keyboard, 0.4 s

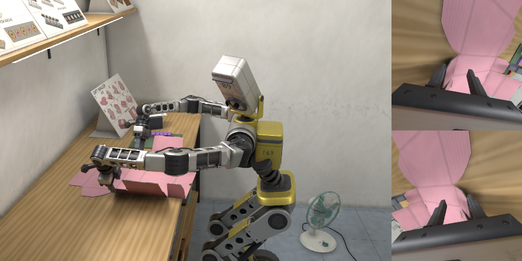R -269 803 1708, -10 86 -51, 16 52 84, 50. L -326 804 1415, 10 85 51, 16 -52 84, 50. Base. Camera 863, 0 37 93, 100 0 0

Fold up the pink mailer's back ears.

R> f1 k1 x1 L> f1 s1 x1
